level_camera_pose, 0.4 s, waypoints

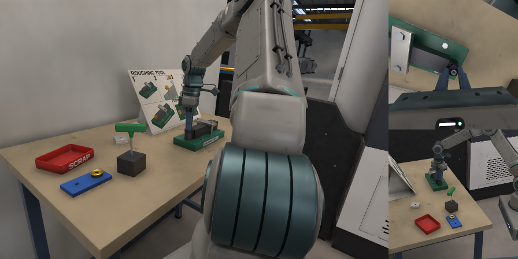R -1 252 777, -1 100 1, -16 1 -99, 21. Base. Camera 338, 2 32 95, 100 -8 0
R500563444499600501484501401021 B500500500

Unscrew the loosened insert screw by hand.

R500563444499600501415500447021
